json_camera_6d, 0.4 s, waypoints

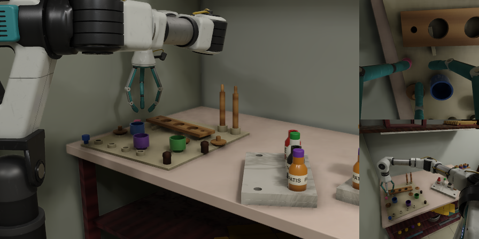R -124 -39 1632, -3 95 30, 15 30 -94, 37, tips 0 -25 199, 21 12 199, -22 13 199. Base. Camera 467, -3 -97 -26
{"arm": {"position": [-0.124, -0.039, 1.632], "rotation": [0.987, -0.015, 0.158, 0.155, 0.300, -0.941], "gripper": 0.037, "thumb": [0.000, -0.025, 0.199], "index": [0.021, 0.012, 0.199], "middle": [-0.022, 0.013, 0.199]}, "base": [0.000, 0.000, 0.000]}

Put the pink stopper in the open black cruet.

{"arm": {"position": [-0.146, -0.027, 1.661], "rotation": [0.987, -0.018, 0.160, 0.158, 0.310, -0.938], "gripper": 0.037, "thumb": [0.000, -0.025, 0.199], "index": [0.021, 0.012, 0.199], "middle": [-0.022, 0.013, 0.199]}, "base": [0.000, 0.000, 0.000]}
